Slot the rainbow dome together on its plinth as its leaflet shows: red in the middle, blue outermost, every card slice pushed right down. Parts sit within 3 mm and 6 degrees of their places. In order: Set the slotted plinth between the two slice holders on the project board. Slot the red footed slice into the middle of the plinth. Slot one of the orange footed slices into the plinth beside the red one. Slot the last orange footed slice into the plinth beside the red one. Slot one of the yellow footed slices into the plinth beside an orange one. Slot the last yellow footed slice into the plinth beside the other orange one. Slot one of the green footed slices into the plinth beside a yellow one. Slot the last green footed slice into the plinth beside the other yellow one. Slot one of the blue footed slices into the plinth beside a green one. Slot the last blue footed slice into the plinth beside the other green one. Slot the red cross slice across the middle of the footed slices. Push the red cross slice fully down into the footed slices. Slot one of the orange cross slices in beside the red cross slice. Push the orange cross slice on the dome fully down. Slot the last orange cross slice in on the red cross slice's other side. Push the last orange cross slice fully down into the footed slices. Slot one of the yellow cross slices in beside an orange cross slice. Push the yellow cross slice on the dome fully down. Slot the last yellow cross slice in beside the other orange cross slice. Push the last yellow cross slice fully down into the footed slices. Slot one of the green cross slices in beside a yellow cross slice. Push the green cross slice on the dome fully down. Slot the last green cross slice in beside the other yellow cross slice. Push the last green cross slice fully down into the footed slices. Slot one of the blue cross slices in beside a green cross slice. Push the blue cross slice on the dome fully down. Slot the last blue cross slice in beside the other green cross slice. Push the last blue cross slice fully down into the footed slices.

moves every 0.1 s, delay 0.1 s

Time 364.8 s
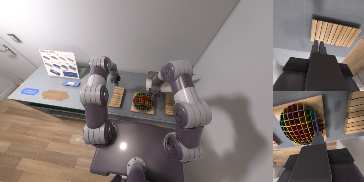C557 R534685349500600500599500483001e540567315 L450686388500600500485500401008e452580338

hold
hold
R501500499
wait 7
R501499498
R501500498
R502502498501500500500
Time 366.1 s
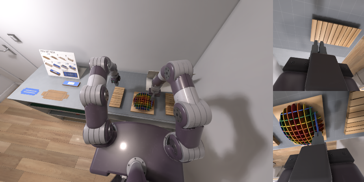C557 R535685349500600500599500484001e540567315 L450686388500600500485500401008e452580338

R502505498
R502507499
R501508499
R500509499
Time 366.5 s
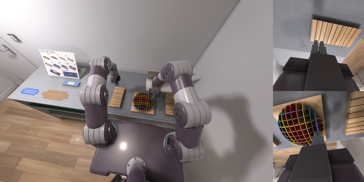C557 R535687349500600501599500484001e540568316 L450686388500600500485500401008e452580338

R500510499
R500511499
R501510499
R501507499
